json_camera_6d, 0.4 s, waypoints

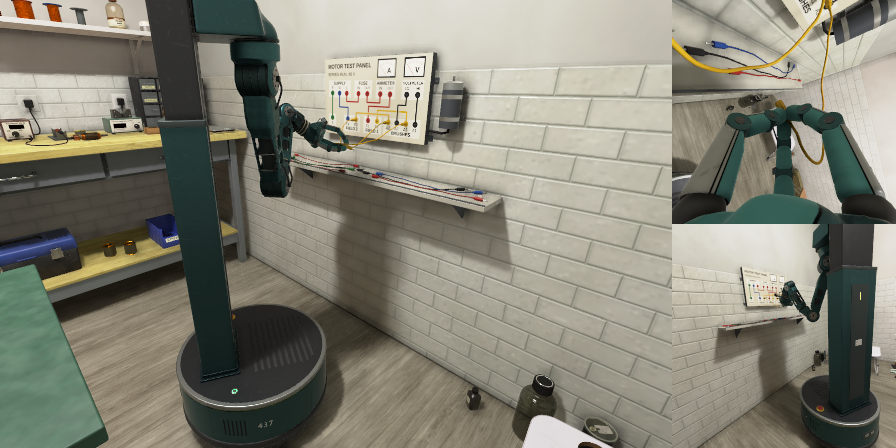R 30 -291 1273, 91 39 -11, -5 -16 -99, 3, tips 0 -5 150, 9 5 152, -11 7 152. Base. Camera 1133, 1 -93 -37
{"arm": {"position": [0.030, -0.291, 1.273], "rotation": [0.403, -0.906, 0.128, -0.053, -0.163, -0.985], "gripper": 0.003, "thumb": [0.000, -0.005, 0.150], "index": [0.009, 0.005, 0.152], "middle": [-0.011, 0.007, 0.152]}, "base": [0.000, 0.000, 0.000]}

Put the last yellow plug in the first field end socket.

{"arm": {"position": [0.032, -0.379, 1.274], "rotation": [0.471, -0.750, -0.464, -0.324, 0.342, -0.882], "gripper": 0.000, "thumb": [0.000, -0.004, 0.150], "index": [0.002, 0.001, 0.148], "middle": [-0.004, 0.002, 0.148]}, "base": [0.000, 0.000, 0.000]}
